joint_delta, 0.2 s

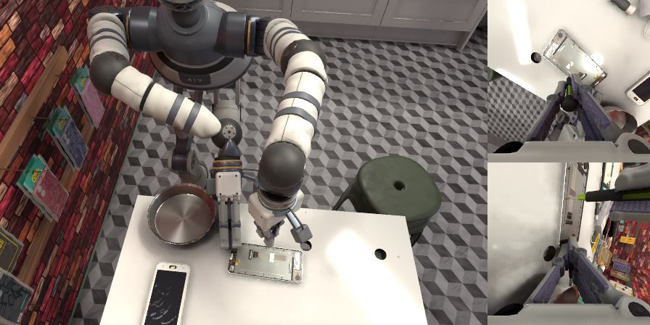R joints 138 -16 65 74 54 64 10, 579 156 23, 82 11 -56, 55 8 83, 0. L joints 151 15 41 40 -42 -91 -130, 584 236 89, 0 0 -100, 61 -79 0, 10. Torso joints 307. Camera 891 196 745, -59 -3 -81, -8 100 2

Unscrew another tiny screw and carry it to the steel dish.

R496498498496503498496500 L491505529495473493226490
